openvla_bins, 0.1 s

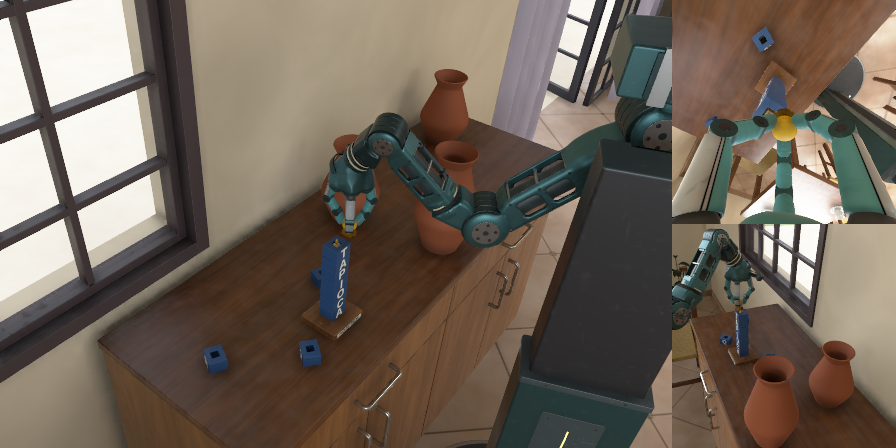R 28 -5 1326, -3 79 62, 85 35 -40, 22, tips 0 -18 151, 17 10 151, -17 10 151. Base. Camera 1094, 5 -79 -61

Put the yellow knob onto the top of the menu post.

122 130 128 128 125 126 12 128 128 128 128 128 128 128 128 128 128 128 128
